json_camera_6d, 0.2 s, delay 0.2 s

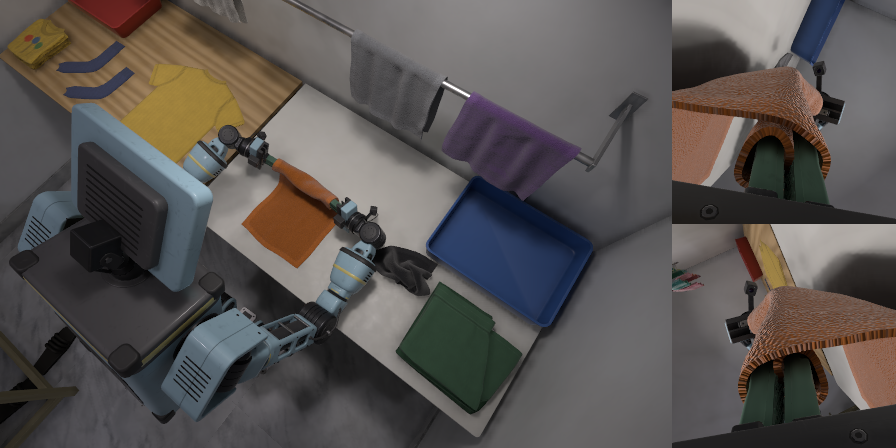R -28 -82 1263, -67 -56 48, 8 59 81, 3. L -182 -192 1314, 86 51 2, 24 -37 -90, 3. Base. Camera 1267, -5 -35 -94
{"right": {"position": [-0.028, -0.082, 1.263], "rotation": [0.735, -0.582, 0.347, 0.083, 0.585, 0.807], "gripper": 0.003}, "left": {"position": [-0.182, -0.192, 1.314], "rotation": [0.447, -0.781, 0.437, 0.240, -0.366, -0.899], "gripper": 0.003}, "base": [0.000, 0.000, 0.000]}

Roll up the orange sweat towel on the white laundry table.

{"right": {"position": [-0.006, -0.099, 1.300], "rotation": [0.773, -0.510, 0.377, 0.066, 0.657, 0.751], "gripper": 0.006}, "left": {"position": [-0.160, -0.208, 1.349], "rotation": [0.379, -0.777, 0.503, 0.314, -0.403, -0.860], "gripper": 0.005}, "base": [0.000, 0.000, 0.000]}
